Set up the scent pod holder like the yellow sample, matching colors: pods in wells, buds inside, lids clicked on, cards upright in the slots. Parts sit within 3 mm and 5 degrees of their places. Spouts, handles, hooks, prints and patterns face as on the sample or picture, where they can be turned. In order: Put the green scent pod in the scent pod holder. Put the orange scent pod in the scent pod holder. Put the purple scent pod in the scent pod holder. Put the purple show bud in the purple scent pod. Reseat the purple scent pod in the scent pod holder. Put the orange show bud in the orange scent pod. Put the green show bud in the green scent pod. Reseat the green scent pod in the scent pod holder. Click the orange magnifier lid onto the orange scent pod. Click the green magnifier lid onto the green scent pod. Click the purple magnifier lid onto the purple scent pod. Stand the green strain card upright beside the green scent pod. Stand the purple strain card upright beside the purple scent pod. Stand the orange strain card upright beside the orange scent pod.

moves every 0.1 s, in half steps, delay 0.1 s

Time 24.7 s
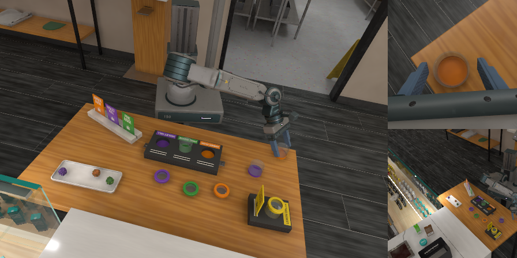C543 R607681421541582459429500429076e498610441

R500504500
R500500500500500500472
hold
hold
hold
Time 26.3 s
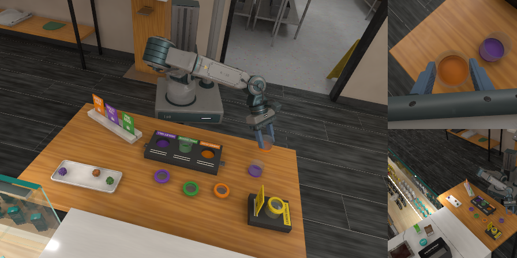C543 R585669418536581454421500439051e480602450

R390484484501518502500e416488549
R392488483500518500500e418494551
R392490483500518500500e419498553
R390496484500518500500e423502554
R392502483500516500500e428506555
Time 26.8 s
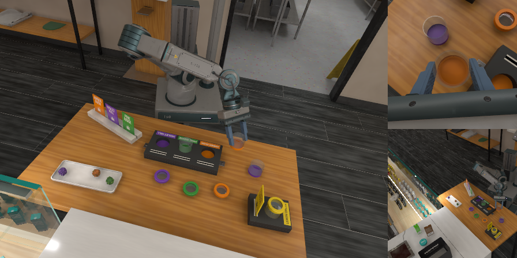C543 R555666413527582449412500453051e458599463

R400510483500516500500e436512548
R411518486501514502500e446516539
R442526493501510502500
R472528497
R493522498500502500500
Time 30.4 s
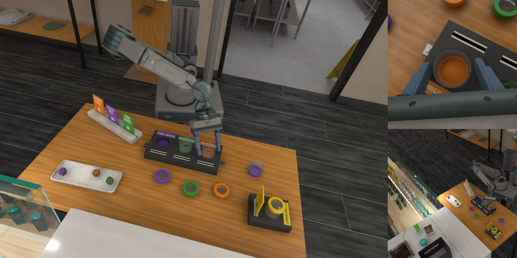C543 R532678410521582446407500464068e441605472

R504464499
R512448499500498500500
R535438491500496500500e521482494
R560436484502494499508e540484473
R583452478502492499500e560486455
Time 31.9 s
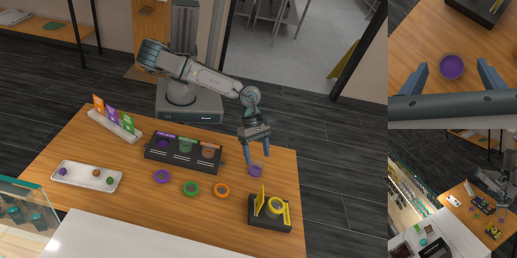C543 R575671398528583451414500450076e475605449

R498504501
hold
hold
R501506498
R503514497
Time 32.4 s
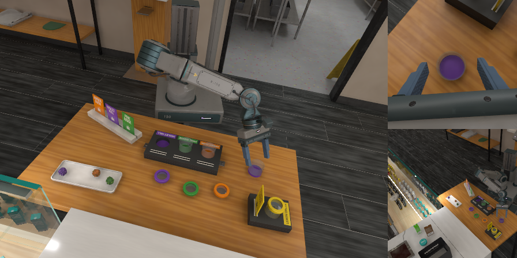C543 R575672398528582451414500450076e475605449

R507522494
R507526494e505518486
R505530495
R501530498
R502522499
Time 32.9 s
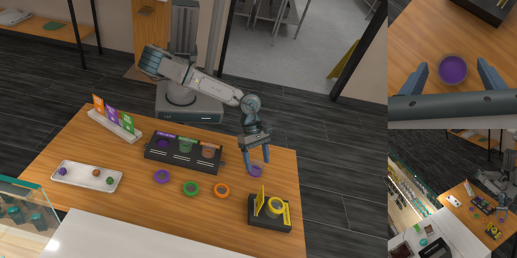C543 R577678396528583451414500450076e477608446

R502514499
R500510500
hold
hold
R500498500500500500472
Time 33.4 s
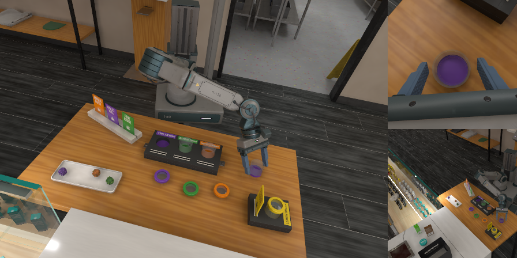C543 R577682396528583451414500450076e478610445

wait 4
R500500500
hold
hold
R500490500
R496478501
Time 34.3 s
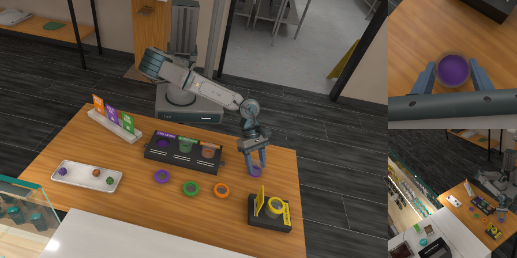C543 R577682396528583451414500450051e478610445

R485464504500502500500e483484515
R467454509500506500500e472476526
R440450514500512500500e455466541
R418452520500516500500e440462555
R405460523500518500500e434464563
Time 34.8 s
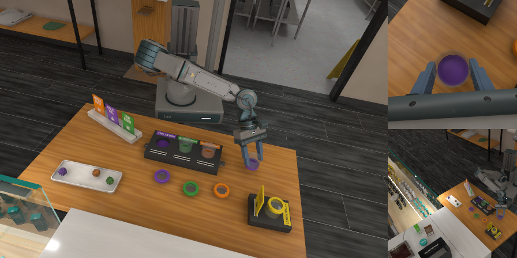C543 R570672398526582450411500454051e472604451

R401468526500518500500e433468568
R400474527500520500500e434474570
R397480525500520500500e434482570
R397484524501520502500e436488571
R395486526501520502500
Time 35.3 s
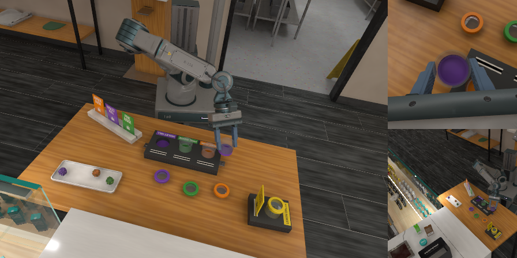C543 R543664405518582446405500470051e453596469

R395490526500520500500
R395494526502520499500
R395498526502520499500e445510575
R398502527500520500500e445516575
R396510528501520502500e452518575
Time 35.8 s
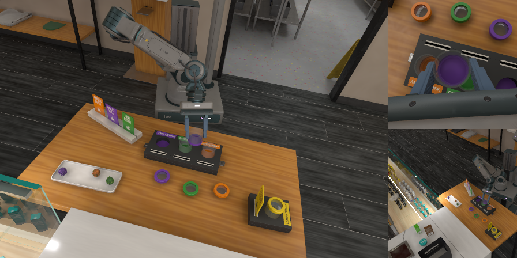C543 R515661412507582444401501488051e437596490

R399516525501520502500e458520573
R409528522500518500500
R425538520500514500500
R454538512500510500500
R481534505
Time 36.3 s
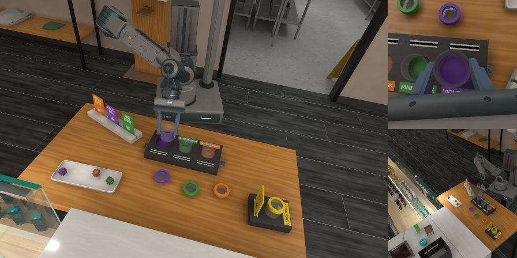C543 R490667419498582443400501505051e426602509

R496524501
R499510498
R500502500
R500500500
hold
hold
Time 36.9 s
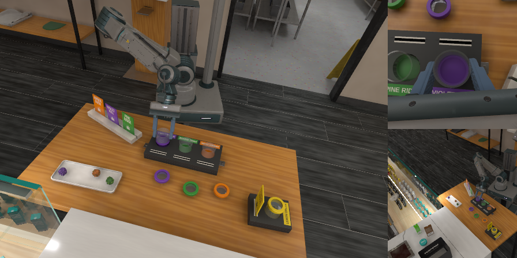C543 R487672419497582443400501507051e425603509

R500502500
R501506502
R501510502
R500510500
R500510500
R500512500
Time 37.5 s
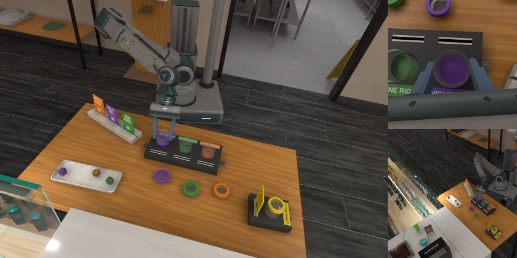C543 R487674419497582443400501507051e425604508

R500512500
R500510500
R500510500
R500510500
R500512500
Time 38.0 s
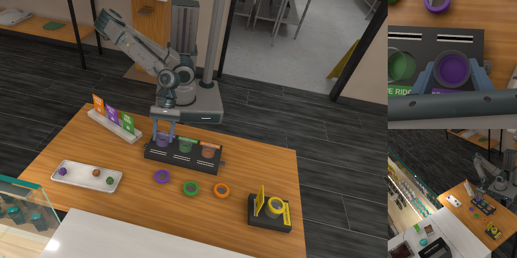C543 R487678419497582443400500507051e425604507

R500512500e495508491
R500500500
hold
hold
hold
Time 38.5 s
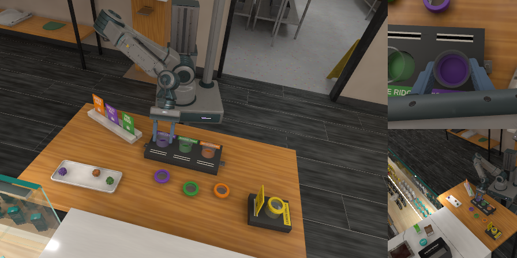C543 R487678419497582443400500507051e424605506

hold
hold
R500500500500500500517
hold
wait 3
R500490500
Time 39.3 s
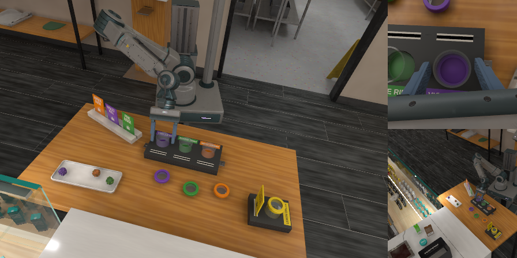C543 R487678419497582443400500507068e424605506

R500478500
R491462498500502500500
R479450491500504500500
R453446479500510500500
R427450468500514500475
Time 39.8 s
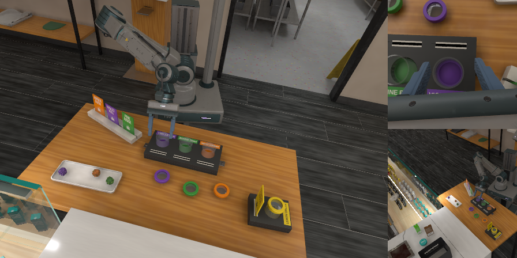C543 R484669418495582443400500509068e425603510

R409462460500518500500
R402476458500518500500e491512513
R401486456499518502500e488516503
R400494458499520502500e491516496
R400500458498520501500e492514492
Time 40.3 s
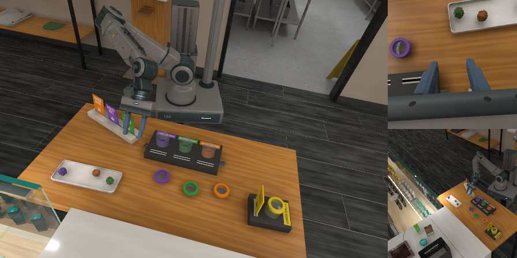C543 R459662407486582445403500525043e423604515

R399504457498520501500e492516486
R399508457498520501500e490520480
R402514458500520500500e491520475
R402518460500518500500e491522473
R404522459499518502500e492524469
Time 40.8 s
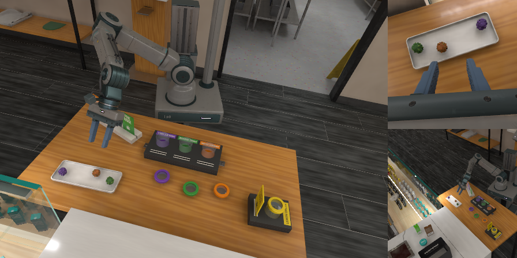C543 R432664396476582448409501542043e421610511

R407526461499518502500e491528467
R414532463498518501500e491530467
R435532472498514501500e493526473
R458528482499508502500e493522481
R481520491
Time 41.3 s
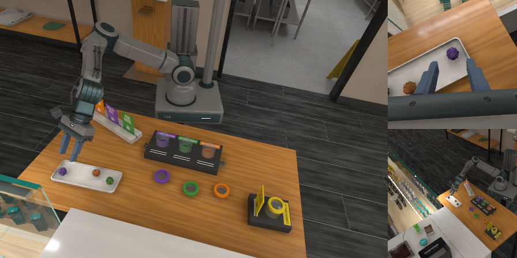C543 R410672387469582452416500555043e418617503

R493516496500502500500
R498508499
hold
hold
R502500499
hold
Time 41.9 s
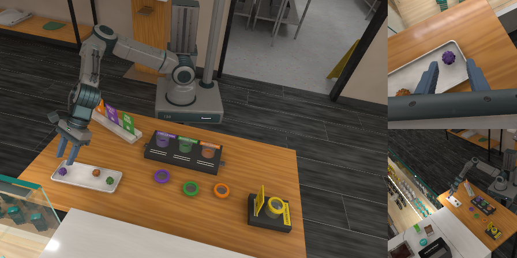C543 R408675386468582452417500556043e417619501

hold
R498502492
R494504485
R492512479
R490520478500500500497
R492528479
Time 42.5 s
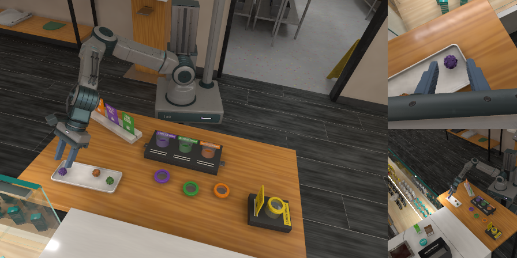C543 R408676383468582452417500556043e418620498

R494530485500500500497
R497526495
R499518498498500501497e495514497
hold
R500504500
